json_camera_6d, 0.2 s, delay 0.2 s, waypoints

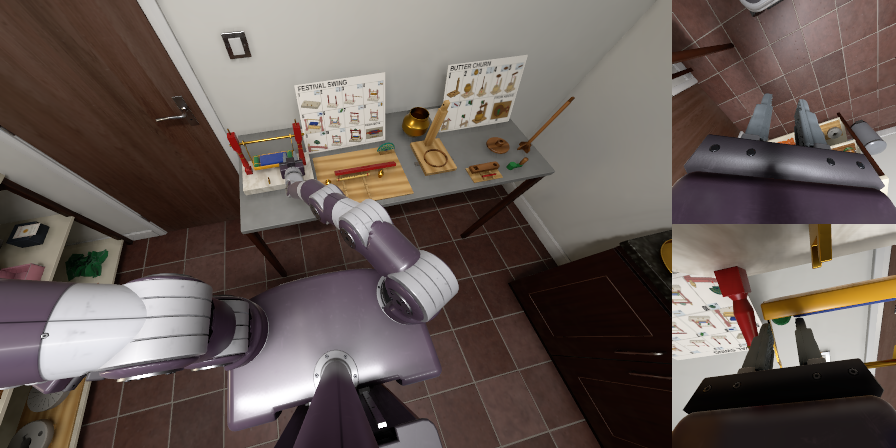R -200 -297 978, -22 -76 61, -97 20 -11, 32. L -483 291 499, -1 46 89, -38 82 -43, 33. Base. Camera 858, 0 -46 -89
{"right": {"position": [-0.200, -0.297, 0.978], "rotation": [0.043, 0.622, 0.782, -0.974, 0.200, -0.106], "gripper": 0.032}, "left": {"position": [-0.483, 0.291, 0.499], "rotation": [0.923, 0.344, -0.171, -0.384, 0.817, -0.430], "gripper": 0.033}, "base": [0.000, 0.000, 0.000]}

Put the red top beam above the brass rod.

{"right": {"position": [-0.190, -0.261, 0.949], "rotation": [0.042, 0.622, 0.782, -0.974, 0.200, -0.107], "gripper": 0.032}, "left": {"position": [-0.482, 0.291, 0.499], "rotation": [0.923, 0.344, -0.170, -0.384, 0.817, -0.430], "gripper": 0.033}, "base": [0.000, 0.001, -0.001]}
